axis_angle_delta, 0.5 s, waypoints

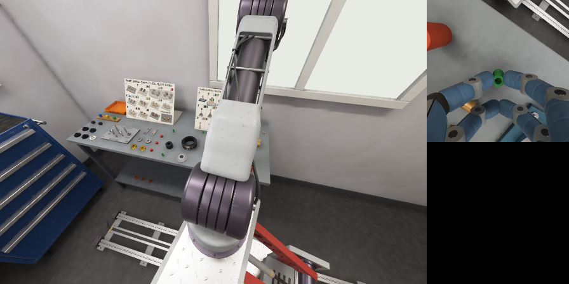R 244 -384 842, 0 -1 -100, 72 69 -1, 9, tips 18 -11 146, 18 13 146, -18 6 146, -18 -4 146. Base. Camera 160 117 1518, 28 -63 -72, -91 -41 0

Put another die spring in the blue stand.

position: 11.9 -4.9 9.0; rotation: 0.77 0.53 0.36 0.1; gripper: 0.0; thumb: 0.0 1.2 -0.5; index: 0.0 -1.9 -0.9; middle: 0.0 -1.8 -1.0; ring: 0.0 1.9 -1.0
base: 0.0 0.0 0.0
